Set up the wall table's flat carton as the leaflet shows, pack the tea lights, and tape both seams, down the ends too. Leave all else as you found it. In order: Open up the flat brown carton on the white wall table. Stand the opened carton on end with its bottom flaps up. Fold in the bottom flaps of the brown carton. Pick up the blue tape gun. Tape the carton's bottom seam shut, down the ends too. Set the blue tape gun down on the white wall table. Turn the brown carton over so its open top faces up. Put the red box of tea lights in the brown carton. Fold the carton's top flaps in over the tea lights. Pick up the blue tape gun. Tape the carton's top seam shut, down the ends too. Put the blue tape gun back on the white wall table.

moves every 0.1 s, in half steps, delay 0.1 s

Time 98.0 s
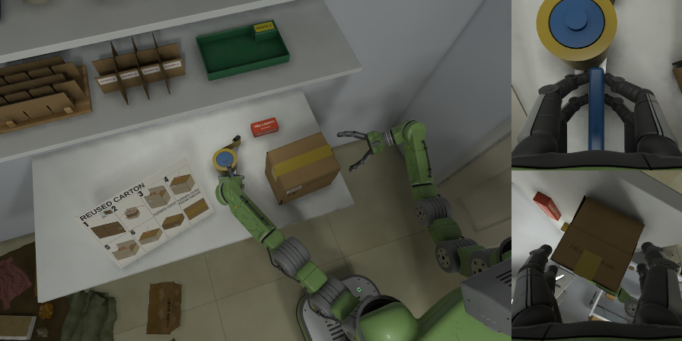C565 R600800411414550493534547419126t518426646i518574647m482574647r482426647e664782340 L482828392499584554600500502016t519515646i518484646m482484646r482516647e533766300

hold
R501498498t500506500i500495500m500494500r500506500 L501496498t500486494i500521490m500519492r500483494
R499498498t500512500i500489500m500489500r500511500 L501498498t501500500i500501500m500501500r500499500e499506502
R497498497t500512500i500489500m500488500r500511500e497498505 Lt500501500i500499500m500499500r500501500e499512502
R497498497t500509500i500489500m500489500r500510500 L503496497500500500500t500501500i500499500m500499500r500501500
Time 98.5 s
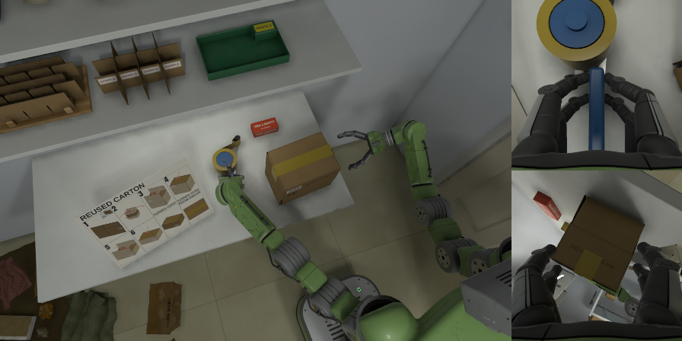C565 R600799411414550493534547419114t518436647i518565647m482565647r482435647e664782340 L481828392499584555600500502019t519517647i518482647m482483646r482517647e533766300

R497498497t500506500i500489500m500489500r500510500 L503496497t500501499i500499499m500499499r500501499
R496498499t500504500i500489500m500489500r500510500 L503492497t500502499i500498499m500498499r500502499
R496498499t500505500i500489500m500489500r500510500 L502470493t500509500i500492500m500491500r500509500
R498498499t500506500i500489500m500489500r500510500 L502444491t500514500i500487500m500486501r500514500e501490496
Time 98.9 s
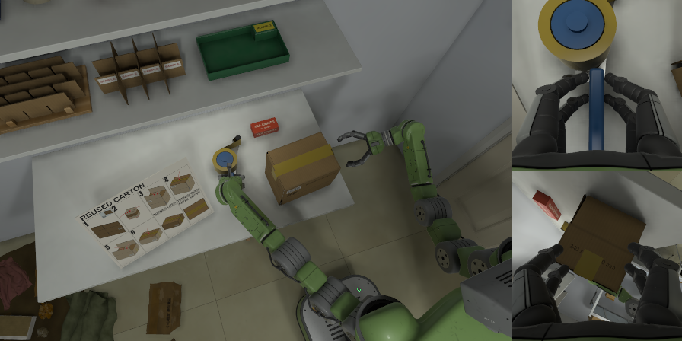C565 R599799411414550493534547419092t518444647i518552647m482552647r482447647e663781340 L482826392499584554600500502023t519519646i518480646m482481645r482519647e533767300

R497498497t500508500i500489500m500489500r500510500 L502430491t500516500i500483500m500482501r500517500e503484495
Rt500508500i500496500m500495500r500510500 L504432491501506504500t500511500i500488500m500488500e499484498
R497498497t500509500i500496500m500495500r500504500 L509446493509536518500t500506500
R498500499t500509500i500496500r500504500 L515468494516570535500m500498500
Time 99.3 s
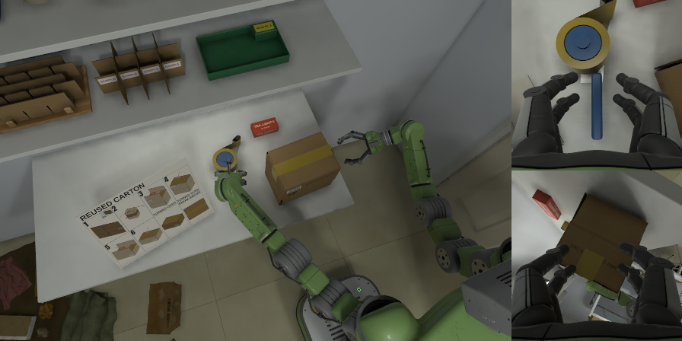C565 R598799411414550493534547419072t518453647i518542647m482541647r482459647e663781340 L482813391499583556600502499057t519536646i518464646m482463646r482536647e534765298

R496500499t500499500i500496499m500496499r500504499 L517478493523588545500
R496498499500502500500t500508499i500481497m500482497r500519497 L519478493527588551500
Rt500501500i500499500m500499500r500501500 L522480490530586554500
R499498496t500512499i500490499m500490499r500510499 L526480488531586556500
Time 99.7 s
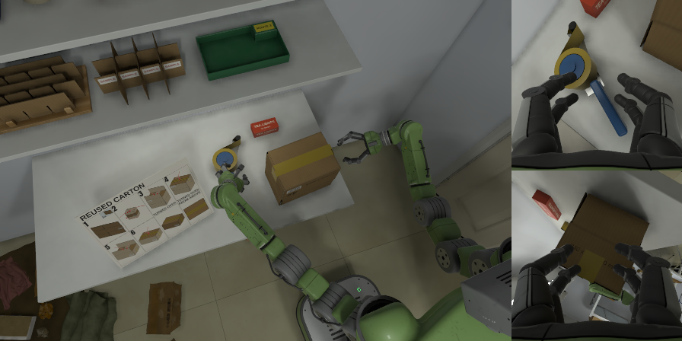C565 R597799411414550493534547418053t518461646i518531646m482530645r482469646e662781340 L485808390509574566577537448059t519538646i518463646m482462646r482538647e534769294

R497498497t500500501i500508501m500508501r500492501 L527482486531584558500
Rt500499500 L528482488533582557500
R498498499 L528488488535580558500
R498498499 L528488488540580559500
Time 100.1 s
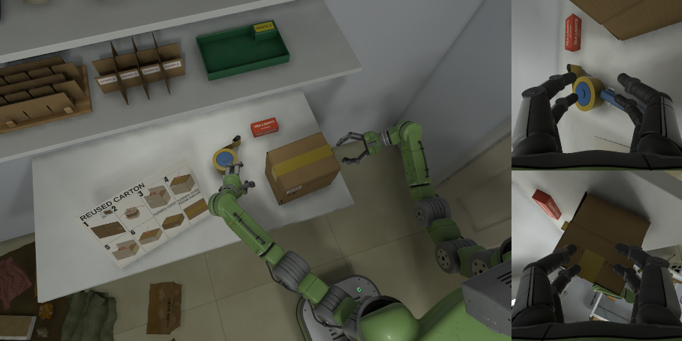C565 R597799411414550494534547418057t518463647i518536647m482536646r482464647e662781340 L491804388522565573517571432059t519538646i518463646m482462646r482538647e534775290

R496498499 L530490487542578561500
R497498497 L529490485542576561500
R497498497 L529492485545572562500
R497498497 L528492488547572561500
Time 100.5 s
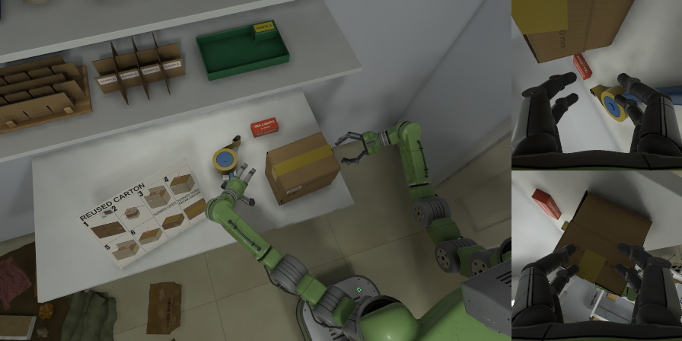C565 R595799411414550494534547418059t518462647i518538647m482538646r482462647e662781340 L498802385538555575446578470059t519538646i518463646m482462646r482538647e532780288

R498498499 L528494488549570561500
R498498499 L528492488551570560500
R498500499 L530494487553568562500
R498500499 L530492487556566563500
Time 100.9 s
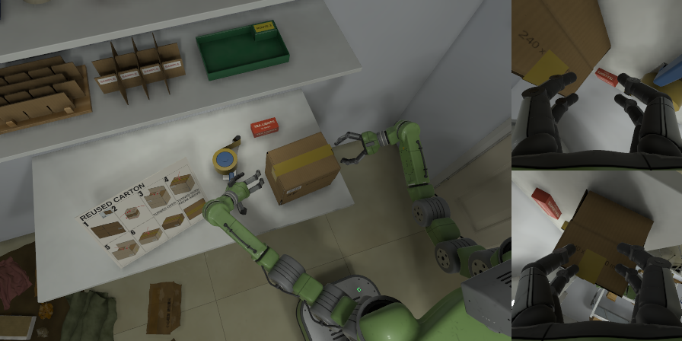C565 R595799411414550494534547418059t518462647i518538647m482538646r482462647e661781340 L503801384550549572418553521059t519538646i518463646m482462646r482538647e531780289

R497498497 L530492487556564563500
R497496497 L530492487555564561500
R498498499 L530492487555566561500
R498500499 L532494489555564561500
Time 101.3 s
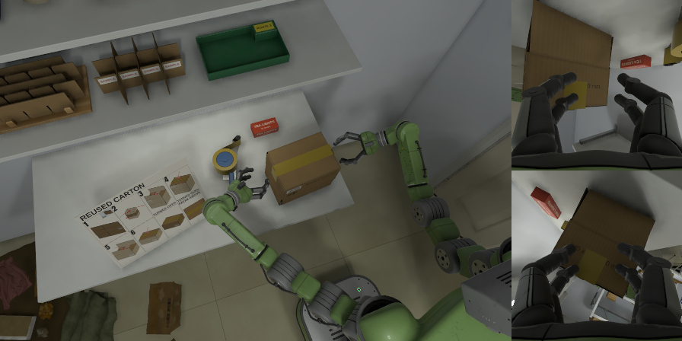C565 R594799411414550494534547418059t518462647i518538647m482538646r482462647e661781340 L509800381560547565427498569059t519538646i518463646m482462646r482538647e530781290

R498500499 L528494490549556555500
R499498498 L524494491539544543500
L515494494522526525500
hold
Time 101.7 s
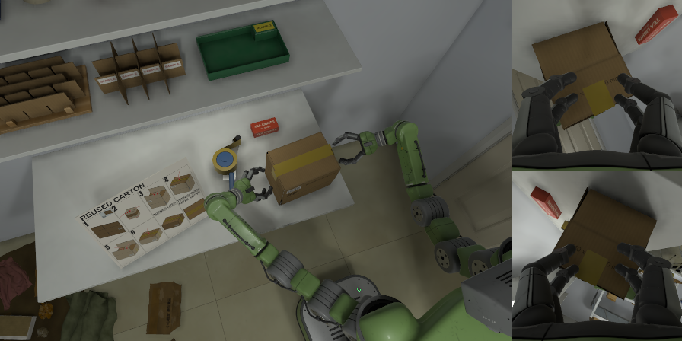C565 R593799411414550494534547418059t518462647i518538647m482538646r482462647e660781340 L514799379565550557465453581059t519538646i518463646m482462646r482538647e530781292

R501498498 L503498497501502502500
L501498498
R499498496 L504498499
R485498492 L516498506
R473498487 L528498511
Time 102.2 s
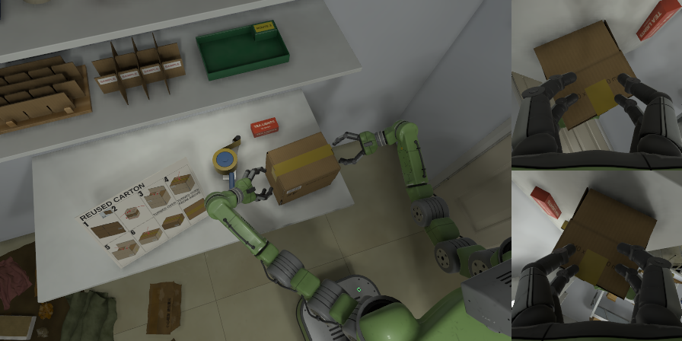C565 R593799411414550494534547418059t518462647i518538647m482538646r482462647e660781340 L514799379565551556467453581059t519538646i518463646m482462646r482538647e530780292

R471498485 L530498510
R478496490498500499500 L524496505497500497500
R491478496480500497500 L514478506484502488500
R498460499459496495500 L513458509468504476500
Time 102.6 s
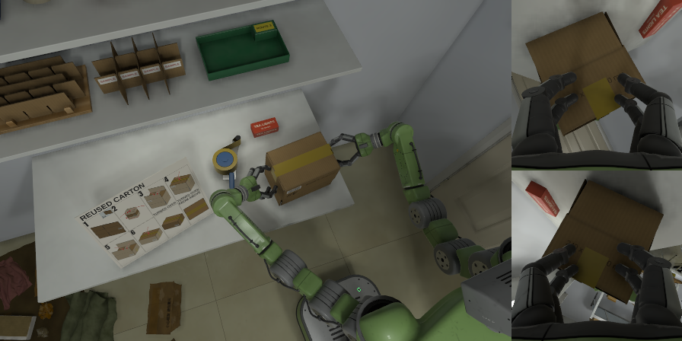C565 R588799409414551494533546418059t518462647i518538647m482538646r482460647e658782339 L519799381566551556466454582059t519538646i518463646m482461646r482538647e532782293

R508454498445494495500r500503500 L524452510457506467500
R520464496439496497500 L537460506453506459500m500502501
R527478492438498501500 L545474504456504454500
R528490488438500507500r500503500 L548488501459502451500
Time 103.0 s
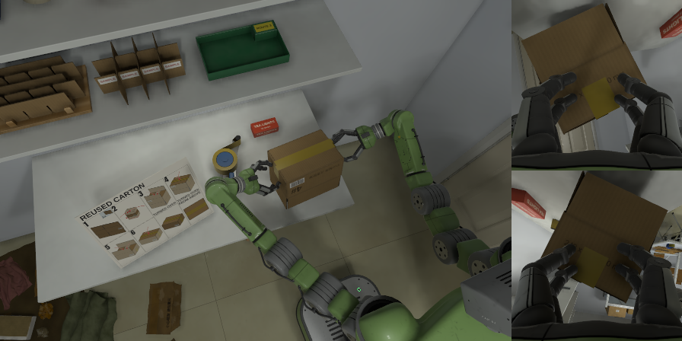C565 R590792409416548475536516408059t518462647i518538647m482538646r482460646e658769349 L522792382578548540463484592059t519538646i518463646m482461646r482538646e527767301

R527502484437504514500m500500501r500504500e515472537 L549502498462498448500m500503501
R526510482438506518500e507490519 L549510498466494447500e494486523
R524518481439510520500r500504501 L549518498466490447500
R523518479439514520500e507500510 L549518496466488447500e517552495
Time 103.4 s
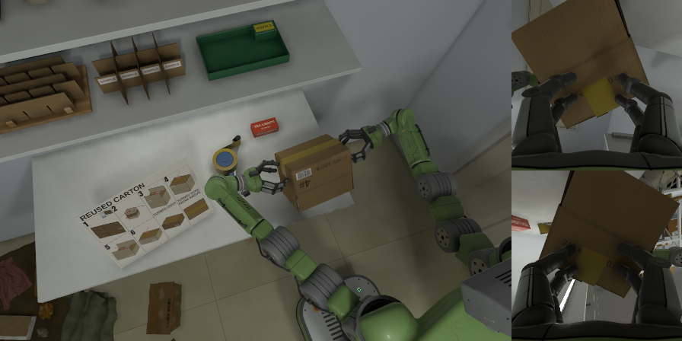C565 R597791408412526460535478409059t518462647i518538647m482538646r482460646e662762356 L530791381592526530464522591059t519538646i518463646m482461646r482538646e524758307

R523516479440518517500r500505501 L546518493464484448500e533584476
R523514477442520515500m500501501e519602449 L543516490465480450500e543596461
R521512479441522513500r500506500 L532512489465478452500m500503501
R518514476439526513500m500501501r500501500 L521514486463474452500m500501501
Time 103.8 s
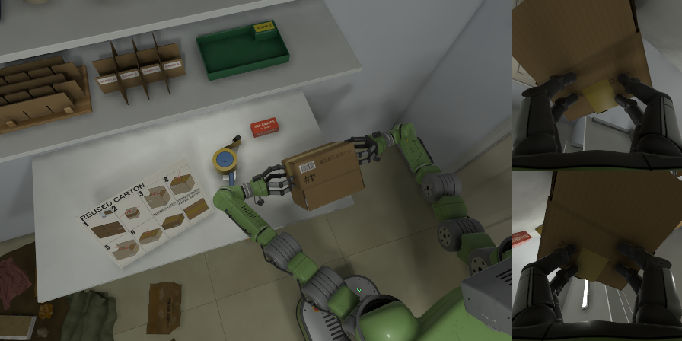C565 R602794406406500466529447420059t518462647i518537646m482538647r482463647e666767354 L538794381593499536470554579059t519538646i518463646m482463646r482538647e529771303

R512508484441530513500r500498499 L513508488462470455500m500499500
R506510486445532510500i500504502m500499500r500497500 L509512487461468457500i500497502
R502510487443534506500m500499499 L507510488460466462500
R500510485444532501500i500505502r500499500 L507510488458466464500i500496503m500499500
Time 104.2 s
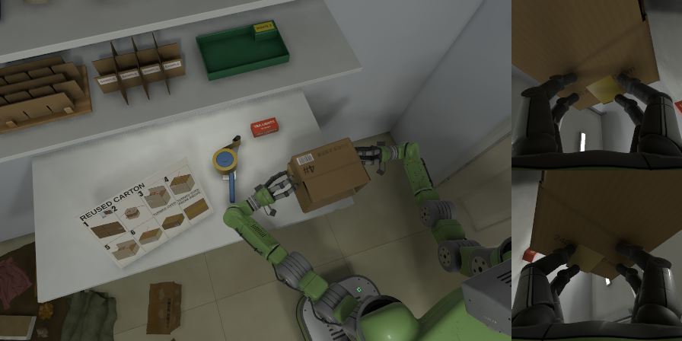C565 R606796404402484488520420444057t518462646i518535645m482539647r482463647e669786336 L539796379582483555479580556058t519538646i518464645m482463647r482538647e539786290

R499508488444528493500i500506502 L507510490453470468500
R495512489442526487500 L505512495448474471500i500496502
R484520494441522484500i500506502 L498520499443478475500i500496502
R472530498440516480500 L488530501442482479500i500496502
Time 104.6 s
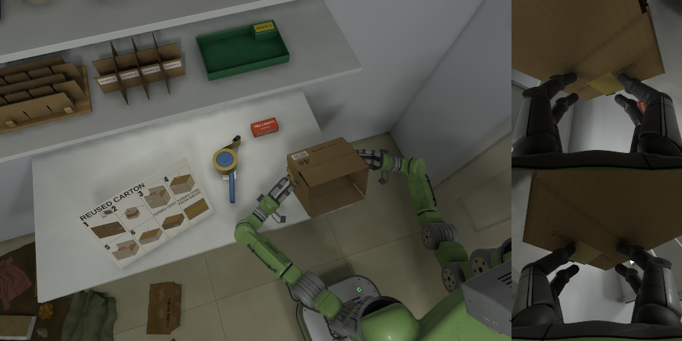C565 R607799403402488513509403477059t518462646i518537646m482538647r482462647e670792318 L538799377565487575492597524059t519538646i518463646m482462647r482538647e551794276

R462530505441512477500i500505502 L478532504440486480500
R456526506443508475500e485464500 L471526508440488480500e502492499
R452518507440504473500 L468518511438492480500i500497501
R449510510440500473500 L466510514438496480500
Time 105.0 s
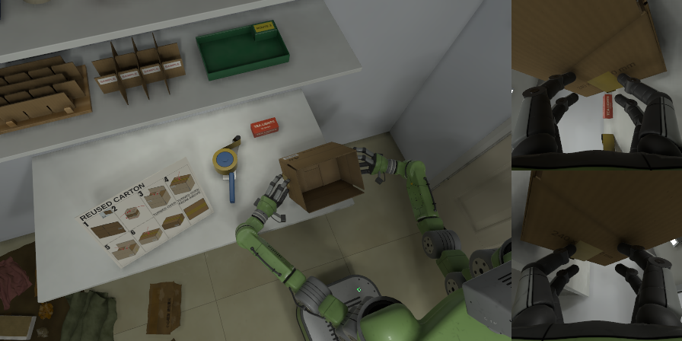C565 R602805404403510522494402518060t518463646i518538647m482538646r482462647e668789314 L533805377557509582508598483060t519538646i518461647m482462647r482538647e553793273

R449514512440498473500t501498500 L466512514438498480500t500501501
R449520512440498473500 L467520516436500481500i500498500
R451532512440498473500t501498501 L470532517438500478500
R456540513441498475500i500503501e466462576 L473542516440500480500
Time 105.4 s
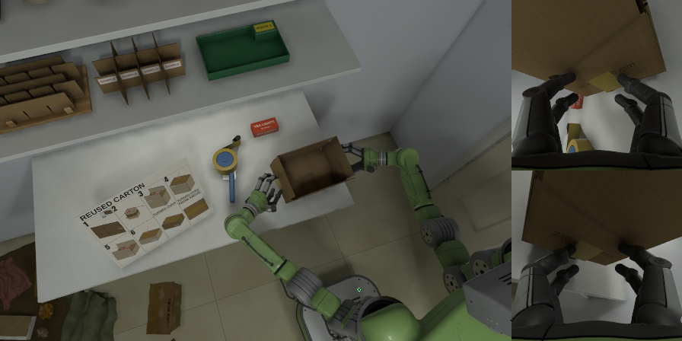C565 R593809407407533512479420556060t518462646i518539647m482538646r482462647e664780323 L524809379559533573523580445060t518537647i518461647m482462647r482538647e544784281

R467544509448498478500e468478571 L485546513447500482500e453438559
R483540505457498481500 L494540508456500485500t500502500
R503522503476500488500 L494522500473500493500
R520510503 L487510489
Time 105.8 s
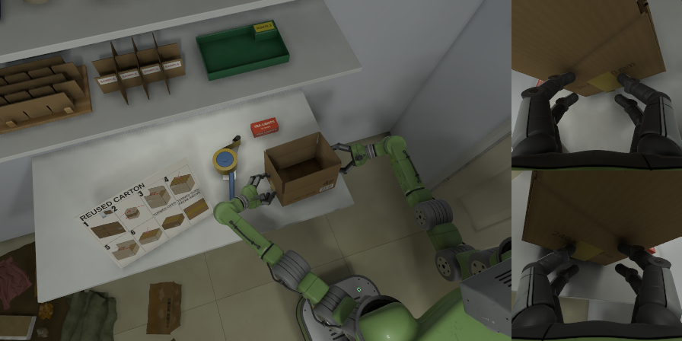C565 R588818409413548496468449580061t519462647i518539647m482538646r482462647e659774337 L519818381566548559533552421061t518537647i518461647m482462647r482538647e533773292

R531500508499500496500i500499500 L475500486t500500499i500501500
R532496510t499501499i500497499 L471496485t500499500i500502500
R521500507 L481498491
Re504520501 Li500502500e498518499
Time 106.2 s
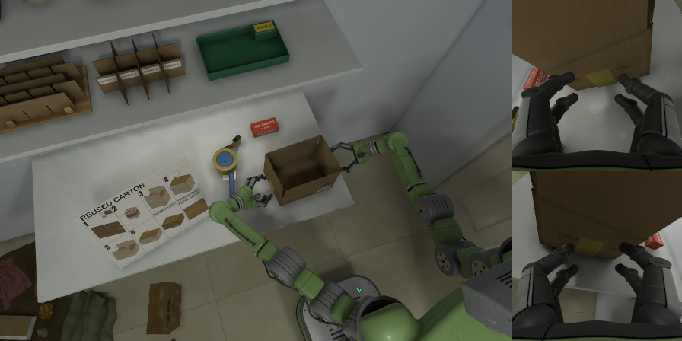C565 R592819411414551494466453582063t519461647i518540648m482538646r482462647e660773340 L515819379566550556533547418063t518539646i518460647m482462647r482538647e529770293

Re500522500 Le502520499
R503498497
hold
hold
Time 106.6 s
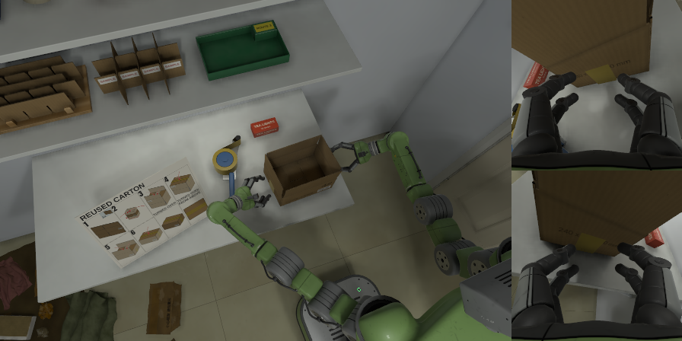C565 R593820411414551494466453582060t518462646i518539647m482538646r482462647e660776340 L513820379566551556533547418060t518538647i518462647m482462647r482538647e529772293

hold
hold
L504500499
hold
hold
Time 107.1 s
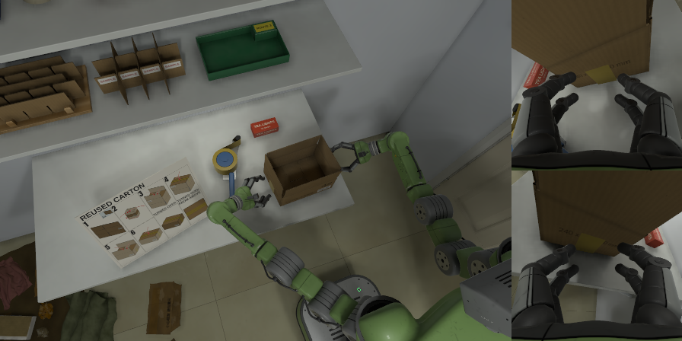C565 R593819411414551494466453582060t518462646i518539647m482538646r482462647e661775340 L514819379566551556533547418060t518538647i518462647m482462647r482538647e529772293

hold
R533482513488510489500t500494500i500505500m500506500r500494500 L477468494486472496500t500505500i500495500m500494500r500505500
R567466529477522477500t500489500i500510500m500511500r500489500e515470515 L455440490473442493500t500511500i500489500m500489500r500511500e513502480
R588462537475530470500e520472519 L451424487469426492500t500515500i500484500m500484500r500516500e546508449
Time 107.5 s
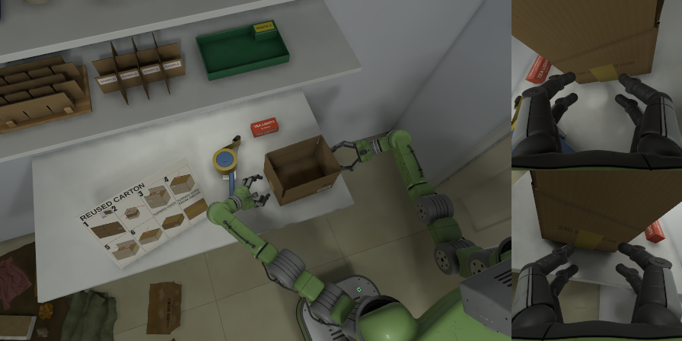C565 R597818414417555495468459585066t518459646i518541647m482541647r482459647e661774340 L510816379560553560544541420066t518541647i518459647m482459647r482541647e530773291

R593476540475532470500e512488511 L460422491471420492500t500517500i500482500m500483500r500518500e552504456
R593486542477532471500 L469426494474418489500t500515500i500482500m500482500r500518500
R596490543479534471500 L473426499480418487500t500517499i500482499m500482499r500517499
R595490541479536469500 L477426498485416485500t500512500i500486499m500485499r500514499
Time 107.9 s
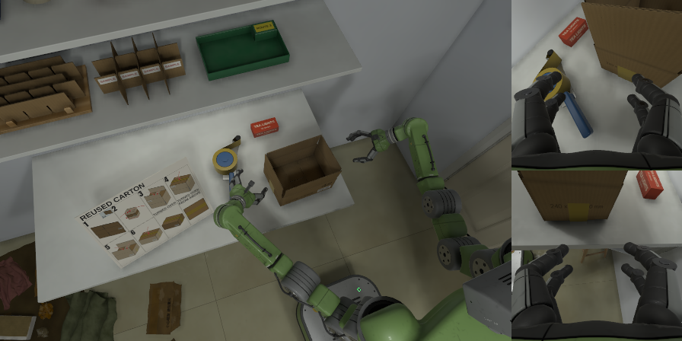C565 R616813422429571501482480596080t518452646i518548647m482548647r482452647e666770344 L501801378526564573584523450109t518562647i518437648m482438647r482563647e540773282

R596488537480536468500 L481424493490414486500
R597484535482538468500e517464524 L487422489495412483500t500505500r500504500e548496486
R594486531483538470500e515476525 L490424486501414481500
R584488526486536473500 L490432486507424479500
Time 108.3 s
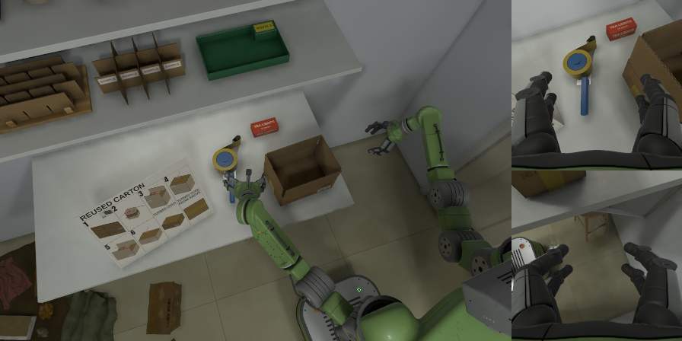C565 R639812432450586507509497600081t518451646i518548647m482548646r482452647e670761350 L496784376484568572599509514126t518574647i518426647m482426646r482574646e553771277

R566488521489530476500 L490444488508440483500
R538492510494518485500 L491470492505466490500t500499500
R513496502 L495488495501486496500
Le488534518
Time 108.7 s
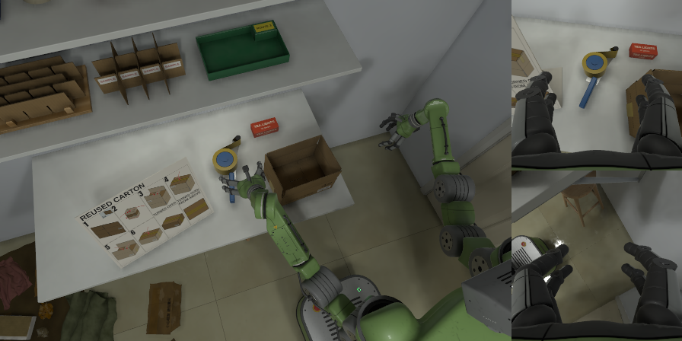C565 R648810435460591509523501597081t518451646i518548647m482548646r482452647e672758352 L494777375469567568591500541126t518574647i518426647m482426646r482574646e556769277

hold
Le491532513
Le493526510
Le493526510
L501502496
R497498497
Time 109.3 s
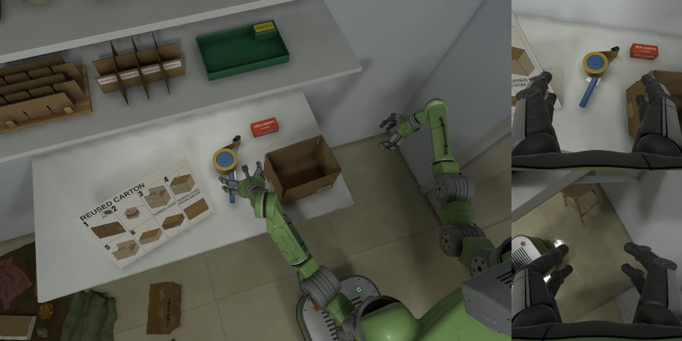C565 R648811435461591509523500597081t518451646i518548647m482548646r482452647e672758352 L494777375469567568591500542126t518574647i518426647m482426646r482574646e555770278

hold
R499498498
hold
R501498498
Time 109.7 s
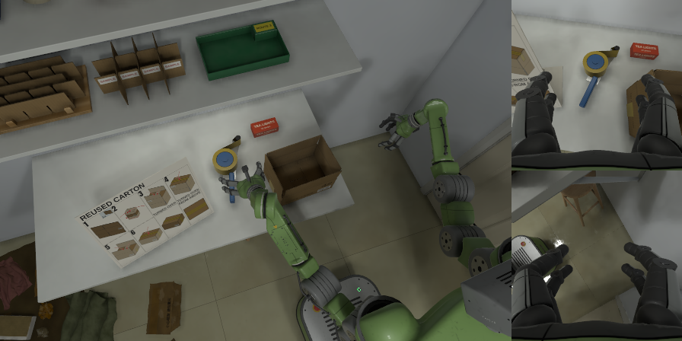C565 R648811435461591509523500597081t518451646i518548647m482548646r482452647e672758352 L494777375469567567591500542126t518574647i518426647m482426646r482574646e555770278

B502500503
B508500512
B518501526
B529502540
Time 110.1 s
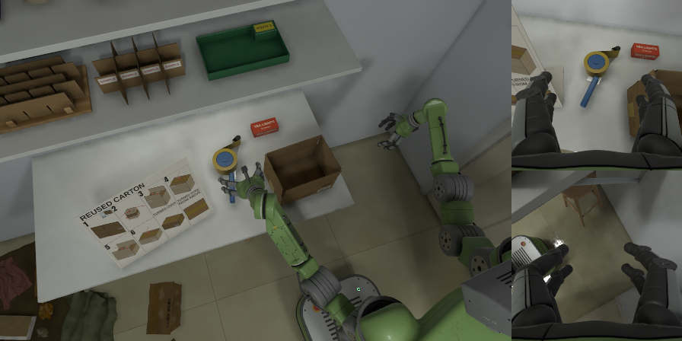C565 R646810436460591509522500598081t518451646i518548647m482548646r482452647e670758353 L492777374468567567590500543126t518574647i518426647m482426646r482574646e554770278

B538504552
B544505561
B548506568
B551507572
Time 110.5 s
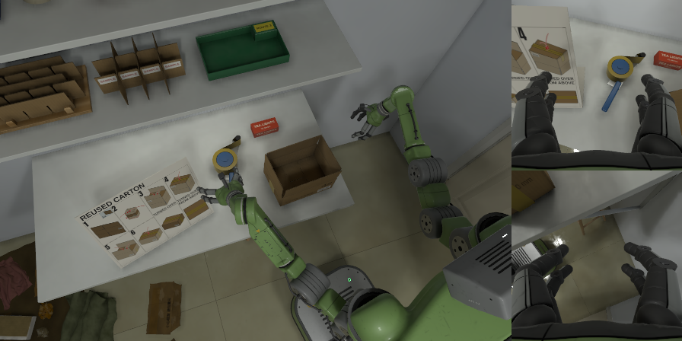C565 R613811449459591503508500600081t518451646i518548647m482548646r482452647e649758371 L470777367459567562584500555126t518574647i518426647m482426646r482574646e544770280

B552507573
B551507572
B548506568
B543505560
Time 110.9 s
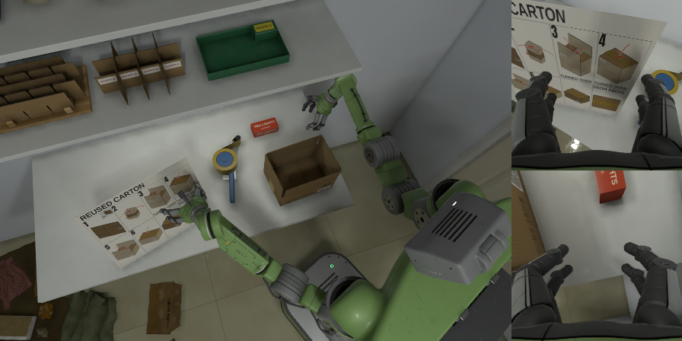C565 R561811460460591495487500599081t518451646i518548647m482548646r482452647e613758390 L438777349448567552571500571126t518574647i518426647m482426646r482574646e529770280

B536504551
B527503539
B518502526
B508500512
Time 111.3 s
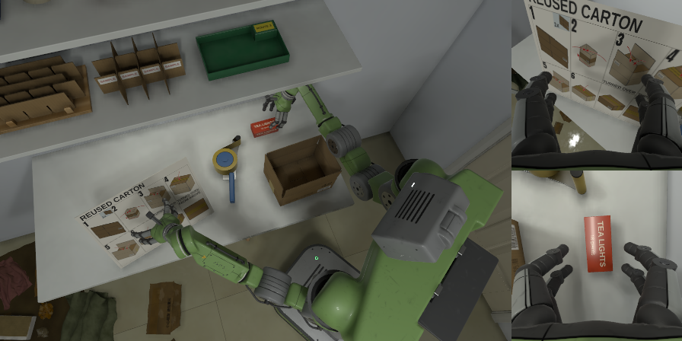C565 R522811461462592488472501596081t518451646i518548647m482548646r482452647e584758399 L417778333441567544559500580126t518574647i518426647m482426646r482574646e519770277

hold
hold
hold
hold
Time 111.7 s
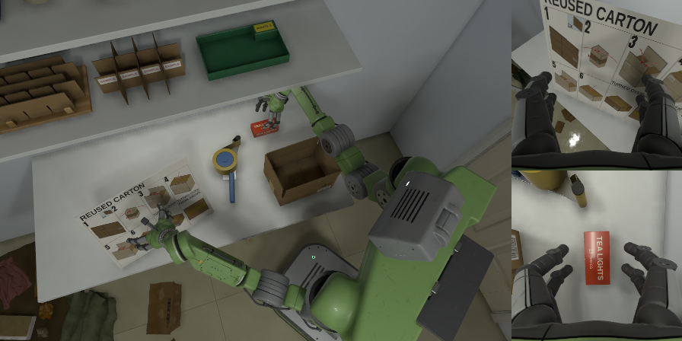C565 R518810460461591488471500596081t518451646i518548647m482548646r482452647e580758400 L415777330439567543558500582126t518574647i518426647m482426646r482574646e517770277

hold
hold
hold
hold
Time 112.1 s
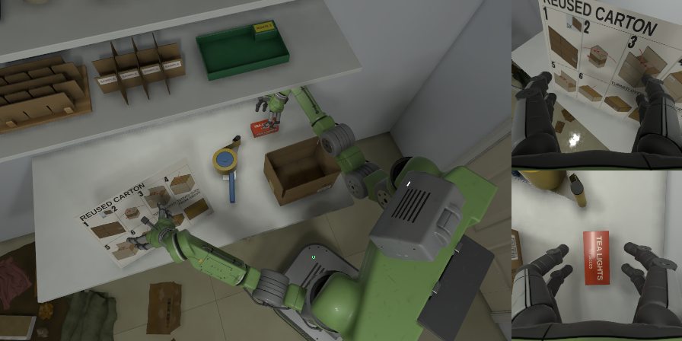C565 R518811460462592488470500596081t518451646i518548647m482548646r482452647e580758400 L415777330440567543558500582126t518574647i518426647m482426646r482574646e517770277

R505530496505500488500t500503500i500498500m500498500r500502500
R505560496508500477500t500506500i500496500m500495500r500505500
R501568498507500479500m500495500
R499552498503500489500t500504500i500496500m500495500r500505500
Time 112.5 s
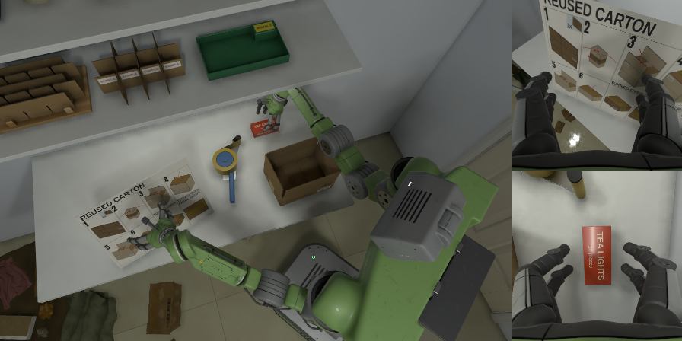C565 R519818460471595491470500595074t518456646i518546647m482546646r482454647e577760400 L415777330439567543558500582126t518574647i518426647m482426646r482574646e517770277

R501544498t500504500i500495500m500495500r500505500
R503536497t500504500m500495500r500505500
R505522496t500505500i500495500m500495500r500505500
R503508497502500499500t500505500i500495500m500495500r500505500
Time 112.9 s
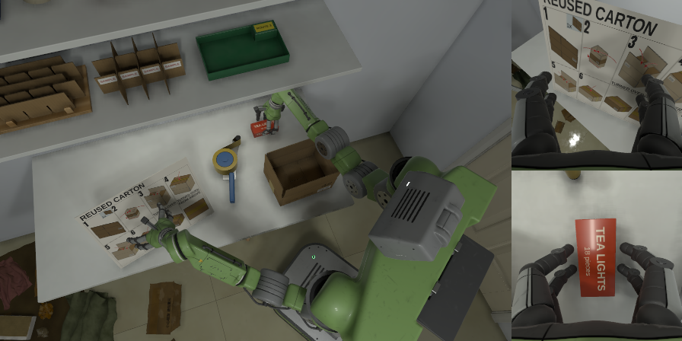C565 R519827460473596491470501596065t518460646i518541647m482541646r482459647e577762400 L415777330439567543558500582126t518574647i518426647m482426646r482574646e517770277

Rt500505500i500495500m500495500r500505500
Rt500505500i500495500m500495500r500505500
Rt500505500i500495500m500495500r500505500
Rt500499500i500495500m500501500r500505500
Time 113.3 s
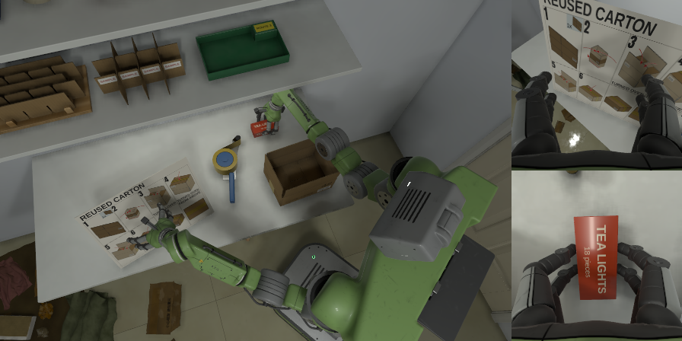C565 R519828460474596492470500596054t518466646i518536647m482536647r482465647e577763399 L415777330439567543558500582126t518574647i518426647m482426646r482574646e517770277

Rt500502499i500495499m500496499r500504499
Rt500508499i500489498m500488498r500510498
Rt500513497i500483496m500482496r500516496
Ri500482496m500482496r500517496
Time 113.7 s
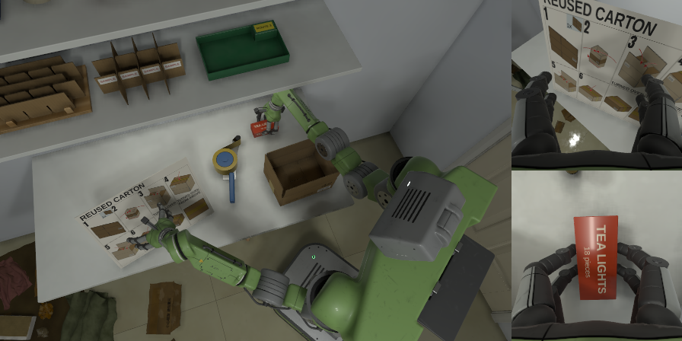C565 R519828460474596492470500596051t518467646i518534647m482534646r482467646e577763399 L415777330439567543558500582126t518574647i518426647m482426646r482574646e517770277

Ri500483496
Rt500511498
R501494498
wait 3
R501470498
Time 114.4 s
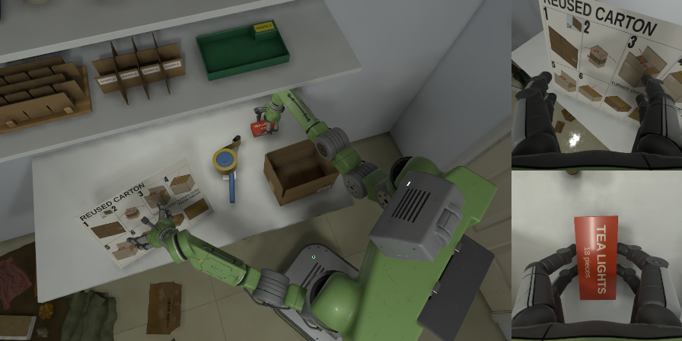C565 R519828460474596492470500596050t518467646i518534646m482534646r482467646e577763399 L415777330439567543558500582126t518574647i518426647m482426646r482574646e517770277

R501442498499500502500
R501416498498500507500
R503406497497500511500e507478504 Le496498501
R504394499498500513500e510476507
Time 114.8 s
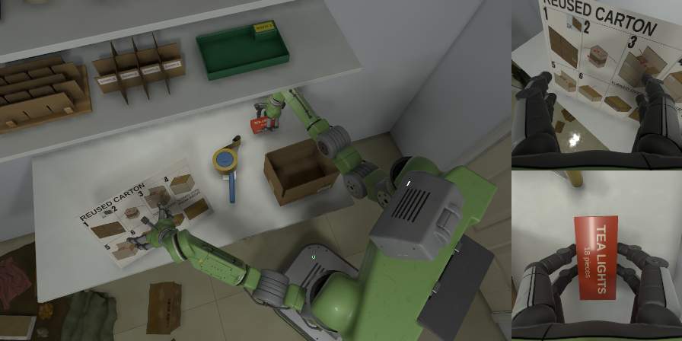C565 R519819460472596491470500596050t518467646i518534646m482534646r482467646e577759399 L415777330439567543558500582126t518574647i518426647m482426646r482574646e517770277

R506402498495500512500e509468510
R504434499496500507500e505468509 Le500496500
R501474498
R501496498
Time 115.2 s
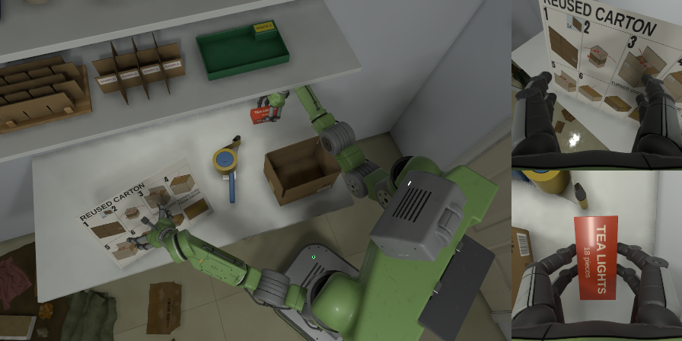C565 R519800460464593489471500596050t518467646i518534646m482534646r482467646e579754400 L415777330439567543558500582126t518574647i518426647m482426646r482574646e517769277

hold
hold
B495500493
B487500481
